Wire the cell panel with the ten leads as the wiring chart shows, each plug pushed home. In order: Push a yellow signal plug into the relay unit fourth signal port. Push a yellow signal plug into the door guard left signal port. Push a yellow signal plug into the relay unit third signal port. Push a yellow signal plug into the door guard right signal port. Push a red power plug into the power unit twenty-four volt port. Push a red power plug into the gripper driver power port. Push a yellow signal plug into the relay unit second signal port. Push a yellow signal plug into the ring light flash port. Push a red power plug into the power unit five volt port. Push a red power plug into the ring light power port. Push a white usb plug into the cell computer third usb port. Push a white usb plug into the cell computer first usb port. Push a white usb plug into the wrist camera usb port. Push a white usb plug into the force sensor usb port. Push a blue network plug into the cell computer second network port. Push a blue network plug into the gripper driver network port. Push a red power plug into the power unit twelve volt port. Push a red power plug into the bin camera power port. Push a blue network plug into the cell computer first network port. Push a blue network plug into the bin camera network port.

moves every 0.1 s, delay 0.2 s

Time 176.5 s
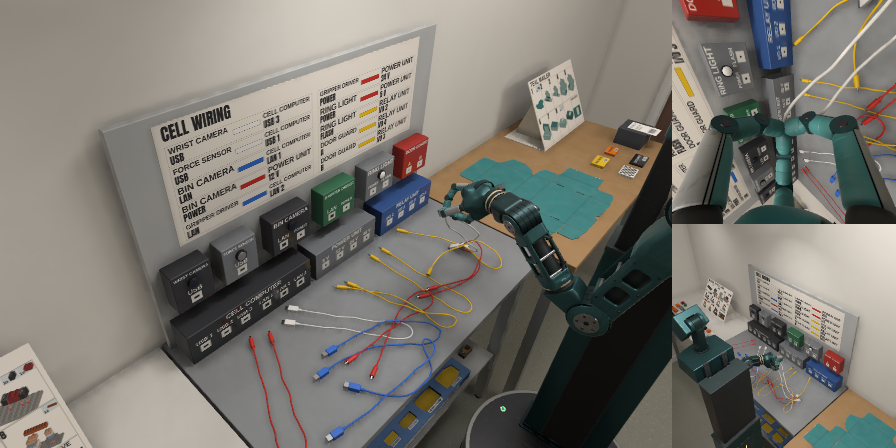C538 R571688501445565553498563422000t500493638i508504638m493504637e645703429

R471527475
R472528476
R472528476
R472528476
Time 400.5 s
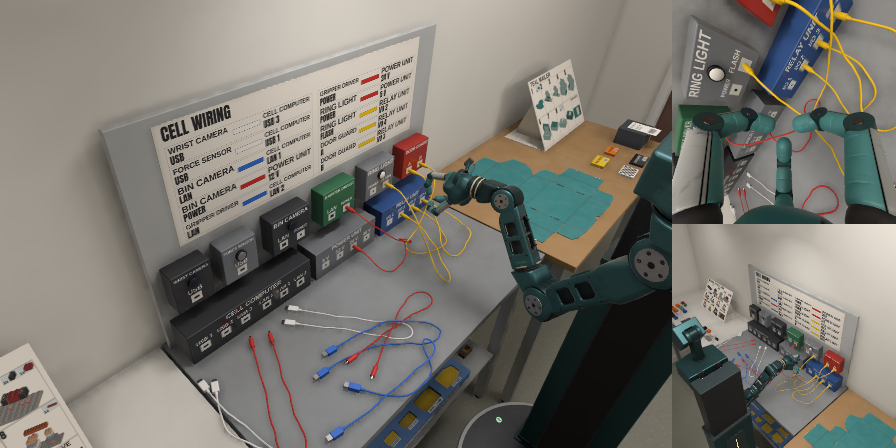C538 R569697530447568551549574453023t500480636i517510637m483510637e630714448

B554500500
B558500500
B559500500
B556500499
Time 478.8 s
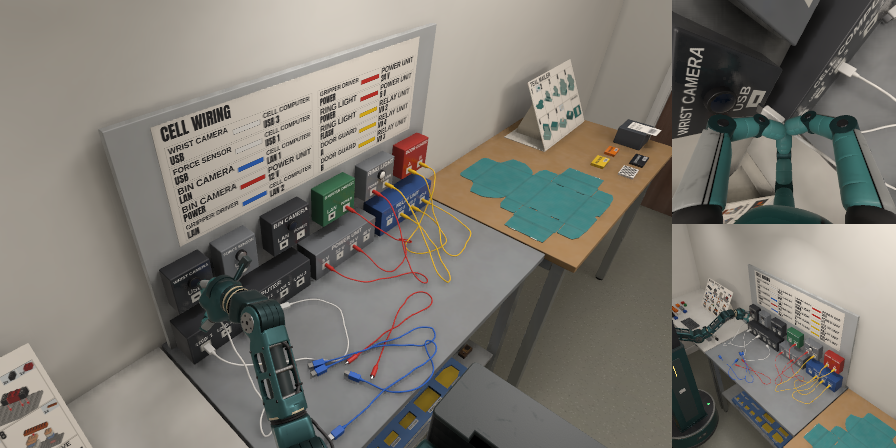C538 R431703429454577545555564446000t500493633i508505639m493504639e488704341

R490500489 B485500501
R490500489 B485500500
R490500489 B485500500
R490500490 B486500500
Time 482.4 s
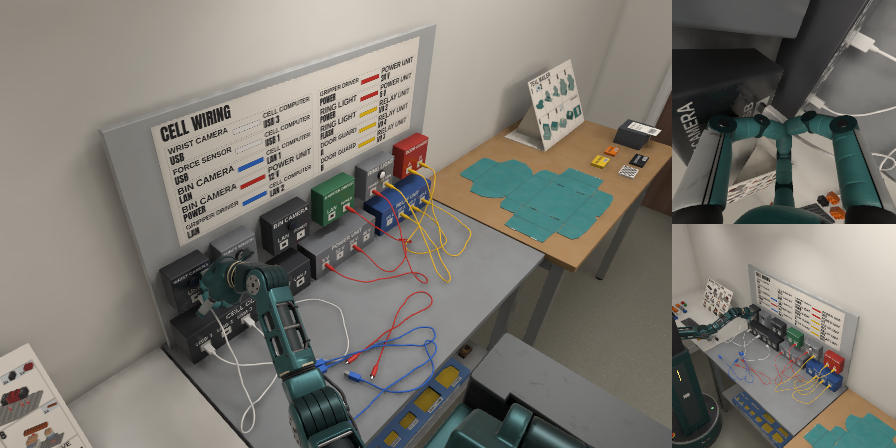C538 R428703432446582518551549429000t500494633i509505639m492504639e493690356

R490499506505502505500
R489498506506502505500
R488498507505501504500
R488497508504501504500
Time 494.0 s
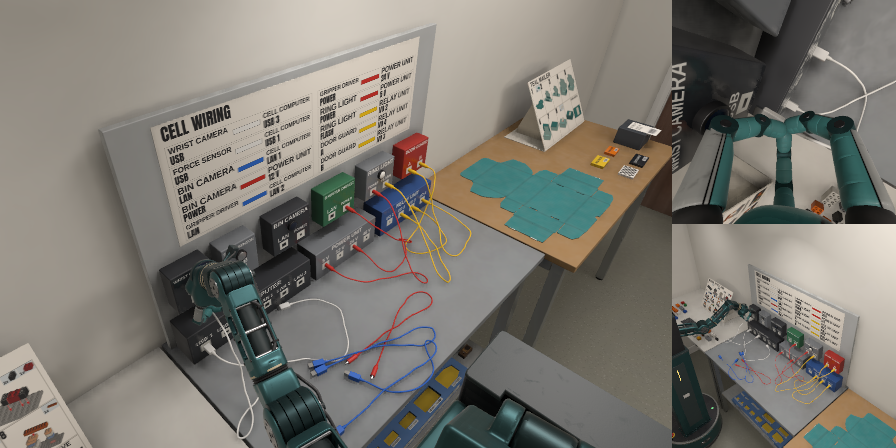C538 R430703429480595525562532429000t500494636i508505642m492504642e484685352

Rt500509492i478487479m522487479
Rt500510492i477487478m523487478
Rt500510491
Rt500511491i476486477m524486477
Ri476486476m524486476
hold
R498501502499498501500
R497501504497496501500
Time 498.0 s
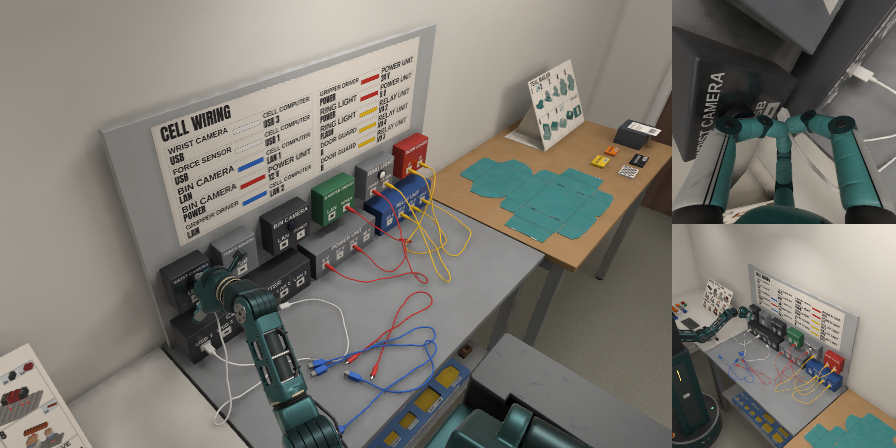C538 R426702434452577543552564444000t500496637i509505641m491505641e490702349

hold
R494506504497500497500
R495506502495499495500
R497506500492499492500
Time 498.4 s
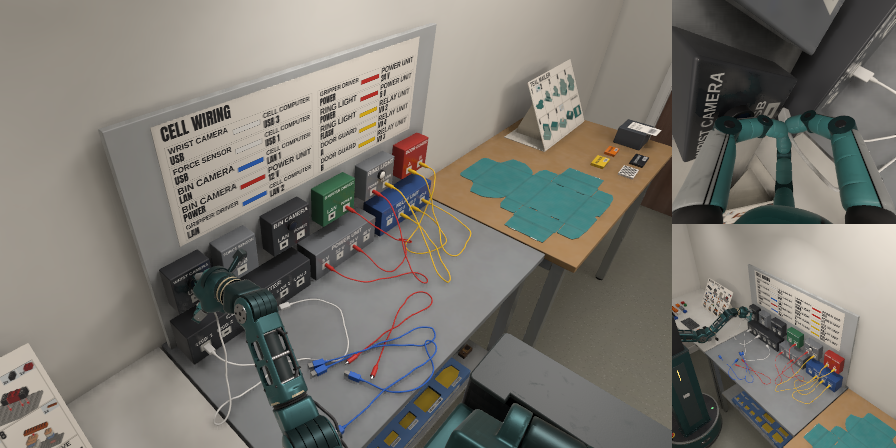C538 R426702434452576543552564444000t500496637i509505642m491505642e490702349

R499506498489499490500
R501507496487499488500
R503507495487499487500
R503506495488499488500
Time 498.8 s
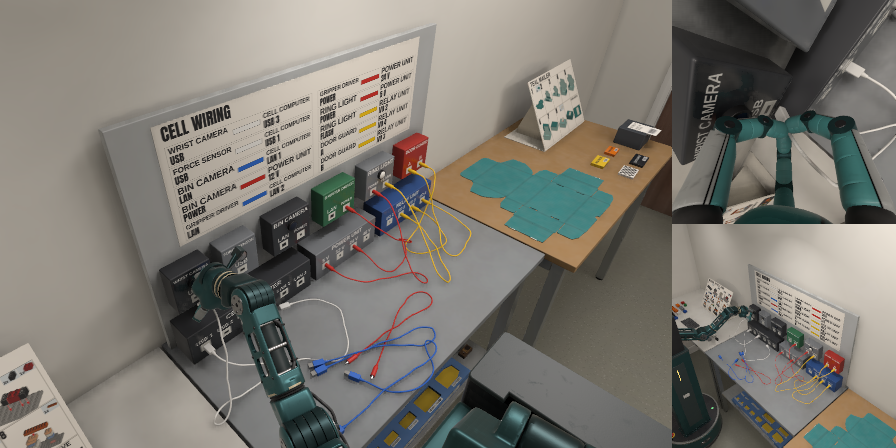C538 R427702433458583537557556440000t500497637i509505642m491505642e489697351

R503504495489500490500
R502505496492500492500
R500505497494499494500
R499504498
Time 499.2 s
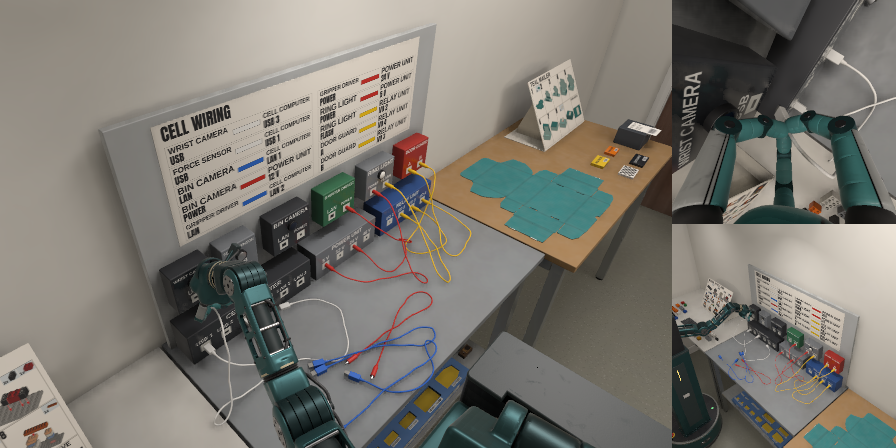C538 R429703430470593523564537433000t500497637i509505642m491505642e487686354

R499501500
hold
hold
hold
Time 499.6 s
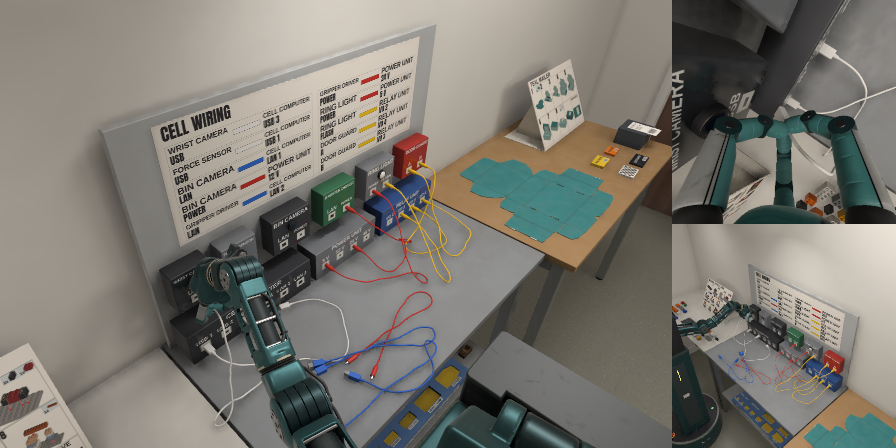C538 R430704429474595519566532432000t500497637i509505642m491505642e486682354

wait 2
R502500497500500499500
R505500493
R510499488501500500500
R515496484502500502500
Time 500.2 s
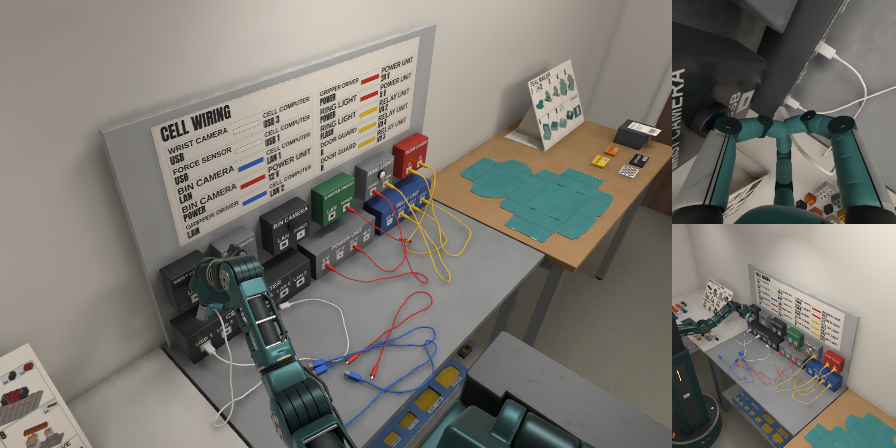C538 R430704429475595519566532432000t500496637i509505642m491505642e486683354

R522496477503499503500
R527498470504499503500
R530502465506498503500
R531504462508498504500
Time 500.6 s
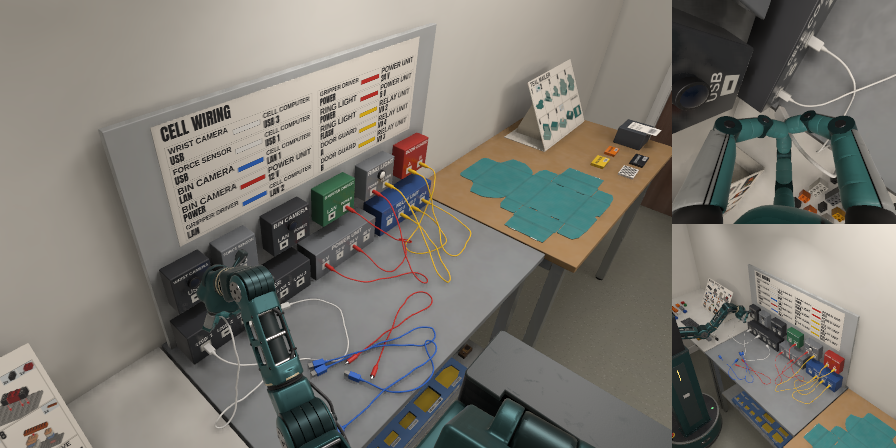C538 R437703422472593523566536434000t500496637i509505642m491505642e489696352

R531508462508498505500
R531512462508498505500
R531514463508498506500
R530515463508498507500
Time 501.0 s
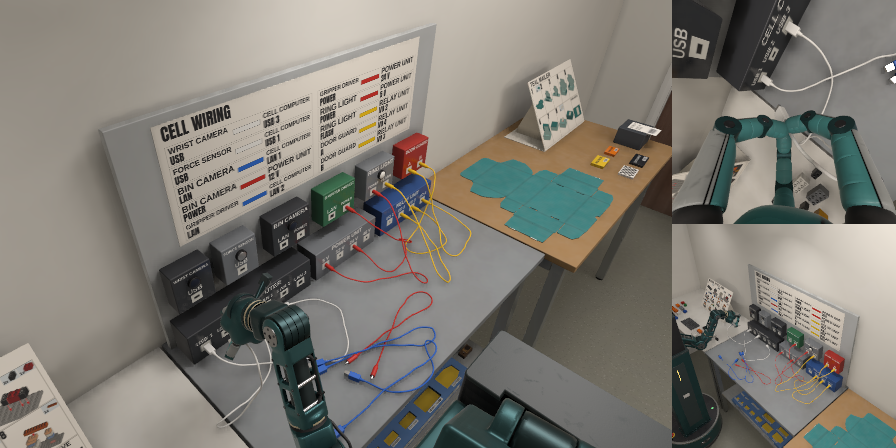C538 R450704407465588533564548440000t500496637i509505642m491505642e498716344

R530515462507499508500
R529515463506499509500
R523521466506499510500
R515529472506499509500
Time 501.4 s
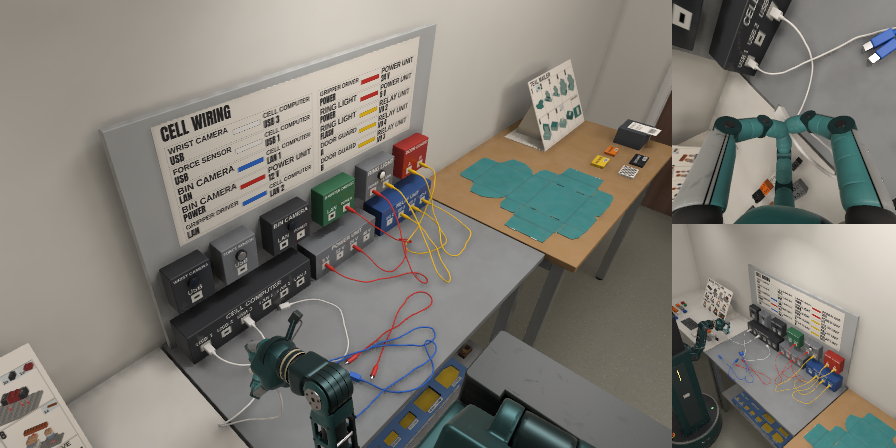C538 R463710391455578543559562448000t500496637i509505642m491505641e510735330

R499535487504499506500
R482536503503499503500
R472531518
R470522526
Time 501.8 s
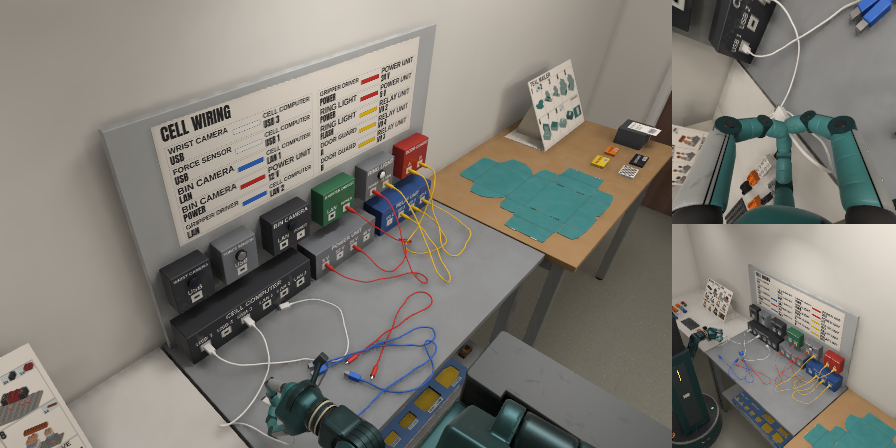C538 R469721380445568548551573455000t500496637i509505641m491505641e520748307

R473514525
R479510521
R485507515
R489504510
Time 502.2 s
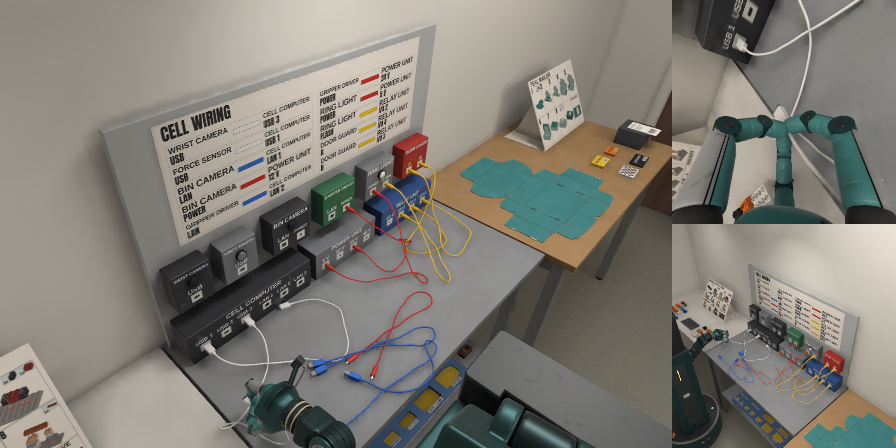C538 R457732389445567549551574456000t500496637i509505641m491505641e517748306

R494502506
hold
R500499500500500501500
hold
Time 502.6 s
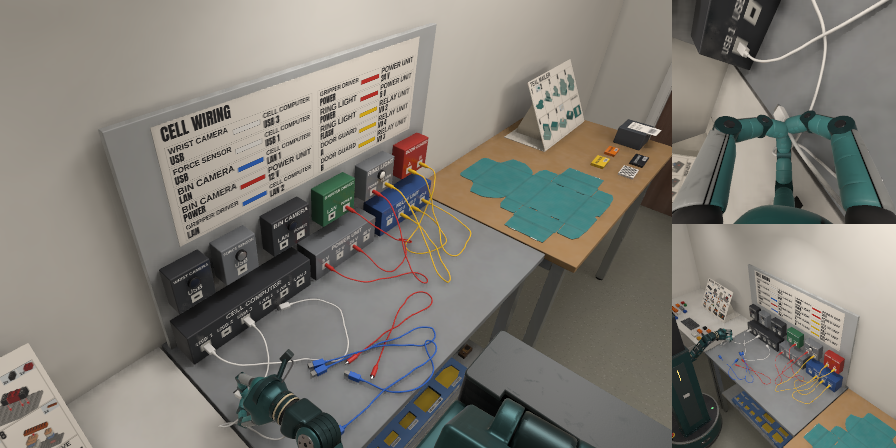C538 R452734394445567549551574456000t500496637i509505641m491505641e515747309

R501500500
R505500500500501500500
R512499499500502499500
R522498498499504499500
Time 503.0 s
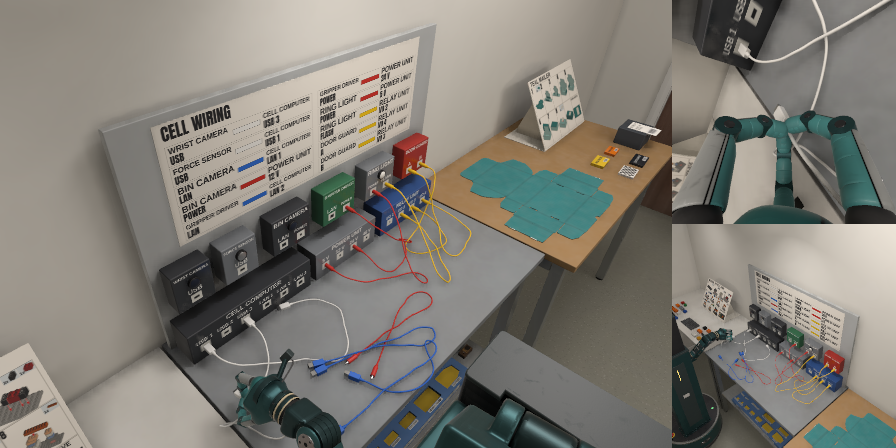C538 R452734394444567549550574456000t500496637i509505641m491505641e515747309

R531497497498506498500
R536497497497508497500
R536497498497509497500
R530506501497508498500
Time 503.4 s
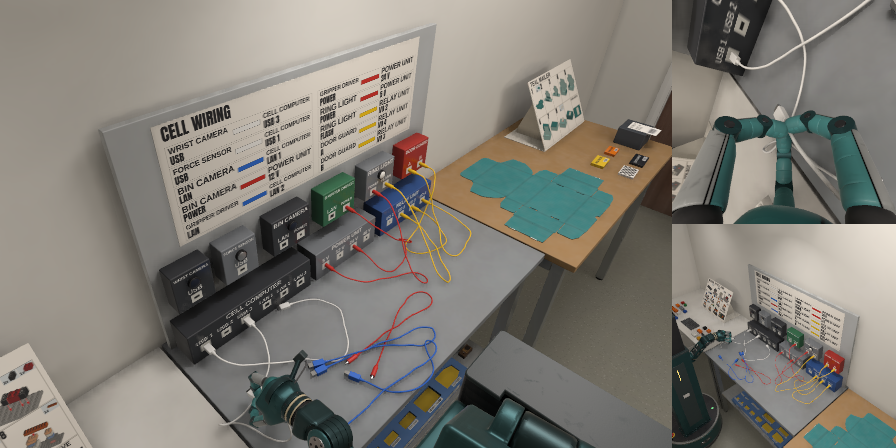C538 R461733394448569551549573452000t500496637i509505641m492505641e518748307

R523517504497507498500
R512522506498505498500
R503521507
R498517505
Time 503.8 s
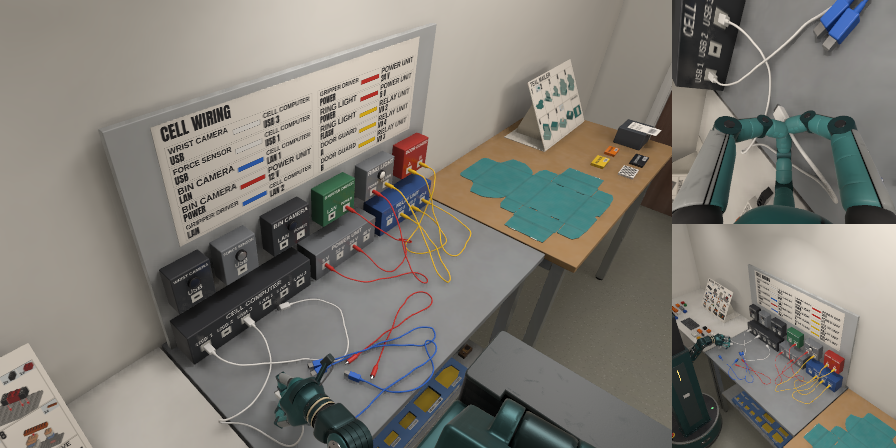C538 R474736394457573554545569443000t500496637i509505641m492505641e521749305

R498511504
R498507502t500507491i480489481m520489481
Rt500498497i493496490m507496490
Rt500491500i503502495m497502495
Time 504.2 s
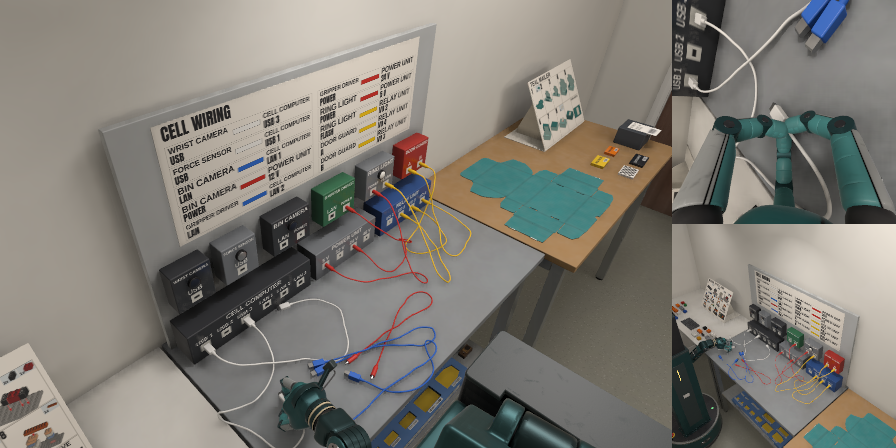C538 R475743397458573554545568442000t500496637i508505641m492505641e522749302

R500500500t500491501i505503496m496503496
Rm495503498
Rt500497500i503502499
Ri501500500m499501500
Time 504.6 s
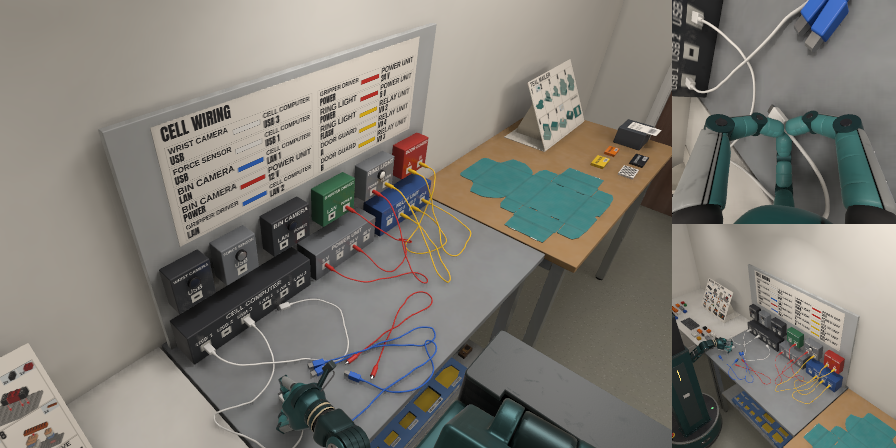C538 R474744397458573554545568442007t500489636i511506637m490506636e522750302

Rt500498500i501501501m499501501
Rt500493500i505503500m495503500
Ri505503500m495503500
hold
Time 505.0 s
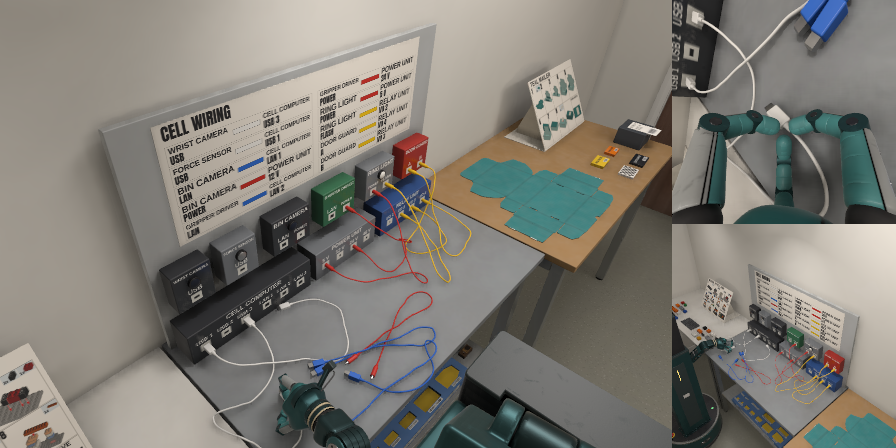C538 R475744397458573554545568442013t500485636i513508636m487508636e522750302

hold
Ri502501500
hold
Ri502501501
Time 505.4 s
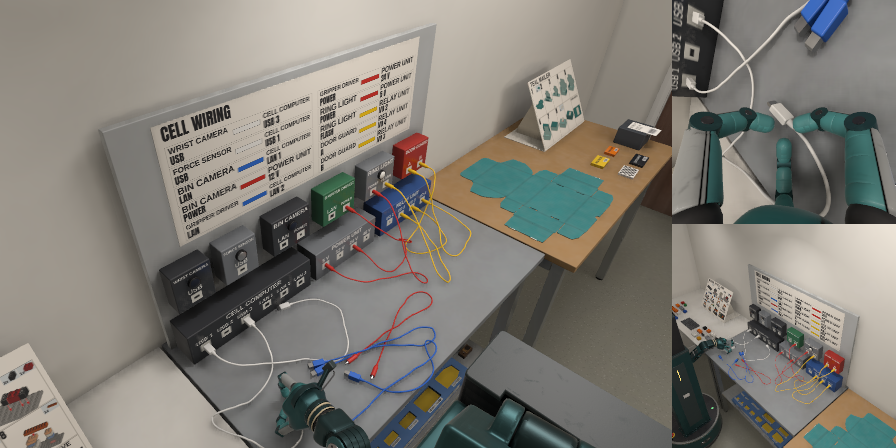C538 R475744397458573554545568442025t500479636i518510636m482510636e522749302

hold
R501496499
R502491498
R503487496498500498500i499500500
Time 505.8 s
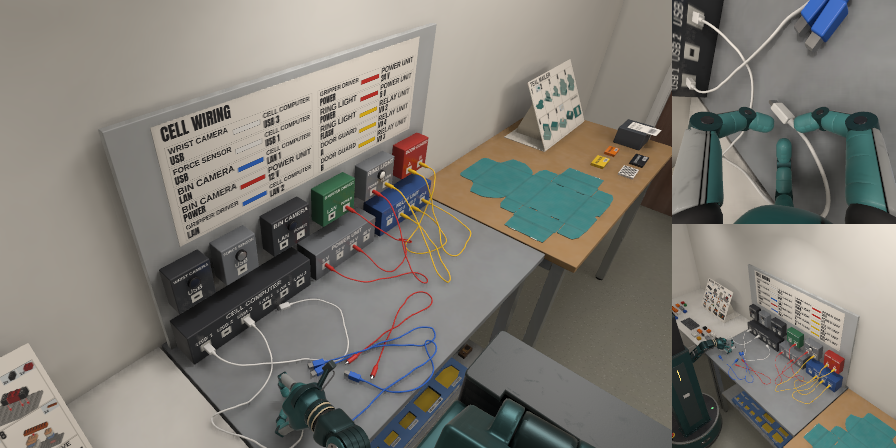C538 R474744397458573554545568442026t500479636i518511636m482510636e522749302

R504485494495500496500t500501500m501500500
R505488493493500495500
R505492493493500495500i499499500
R504494495494500496500
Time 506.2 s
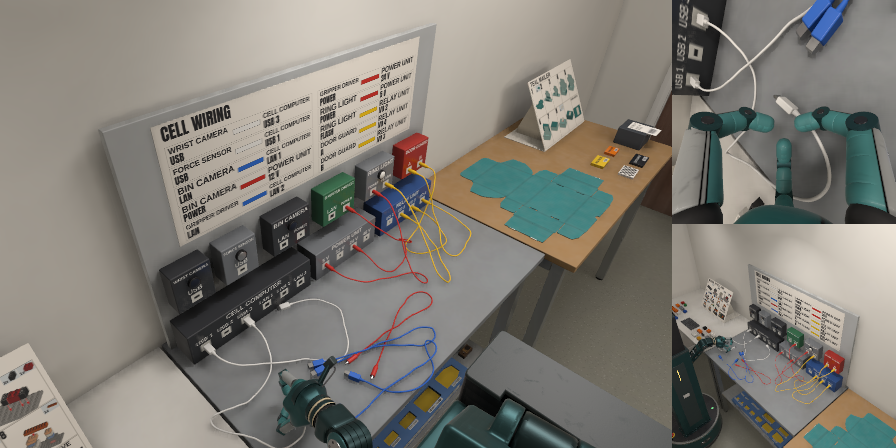C538 R476739395461576551547565440026t500479636i519511637m482511636e521748306

R502496497496500497500
hold
hold
hold
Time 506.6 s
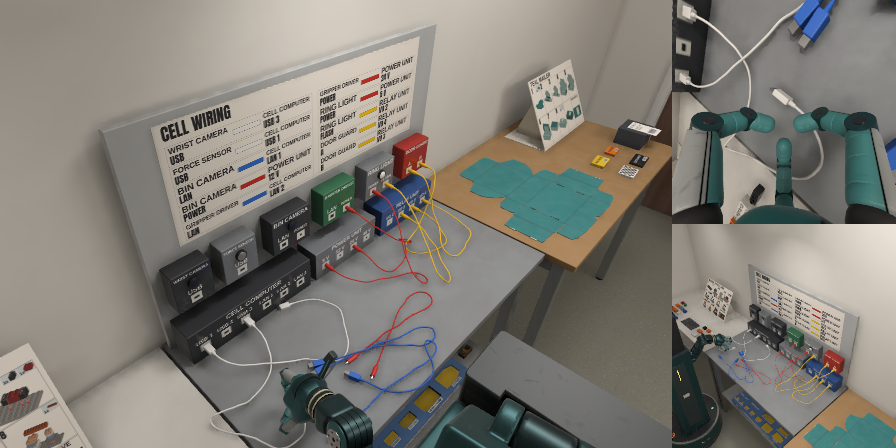C538 R478737393466583545550556435024t500480636i518510637m482510636e519746311

R501503505499500500500
R501507511498499499500
R500511515
R500513516499499499500
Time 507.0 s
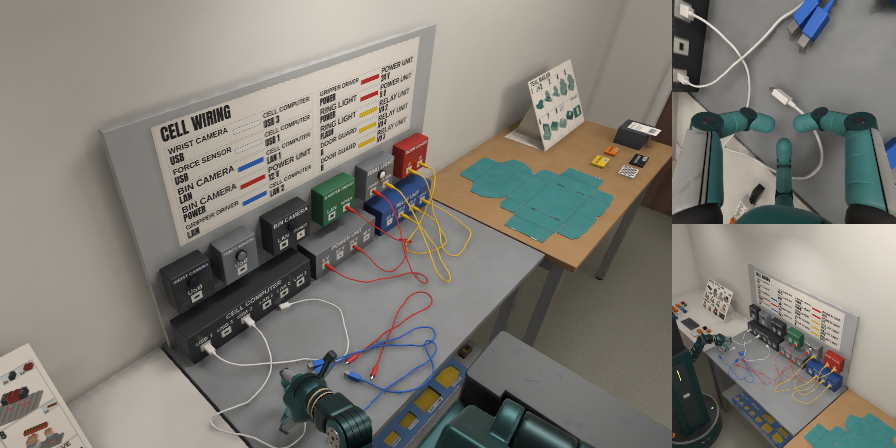C538 R478737393466583544551556434024t500480636i518510637m482510636e519746312

R499514511499499499500
R499513506
R499511502
R500507500
